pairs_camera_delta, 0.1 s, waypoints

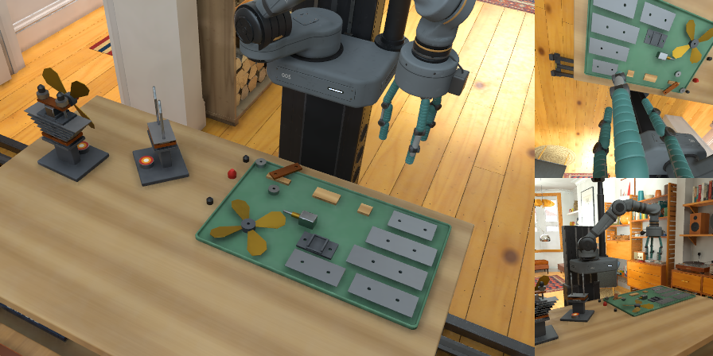R 273 -71 1081, -4 72 69, -87 32 -38, 78. Base. Camera 899, 3 -74 -67

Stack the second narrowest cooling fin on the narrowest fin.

position x=+24 y=+52 z=+31 rotation rx=+0.0 ry=-9.3 rz=-9.8 | base forward=+0 left=+0 turn_left=+0.0
